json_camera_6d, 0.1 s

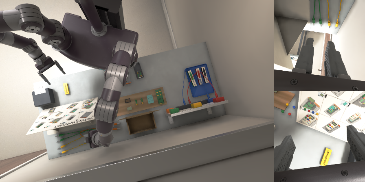R -487 -83 1115, 39 72 57, -73 63 -29, 94. L -306 289 1133, -65 16 75, 16 98 -7, 23. Base. Camera 1396, 1 -9 -100
{"right": {"position": [-0.487, -0.083, 1.115], "rotation": [0.566, 0.302, -0.767, -0.725, 0.625, -0.289], "gripper": 0.094}, "left": {"position": [-0.306, 0.289, 1.133], "rotation": [0.745, -0.074, 0.663, 0.164, 0.984, -0.075], "gripper": 0.023}, "base": [0.000, 0.000, 0.000]}

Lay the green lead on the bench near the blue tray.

{"right": {"position": [-0.486, -0.083, 1.115], "rotation": [0.566, 0.302, -0.767, -0.725, 0.625, -0.289], "gripper": 0.094}, "left": {"position": [-0.306, 0.289, 1.187], "rotation": [0.745, -0.075, 0.663, 0.169, 0.982, -0.079], "gripper": 0.023}, "base": [0.000, 0.000, 0.000]}
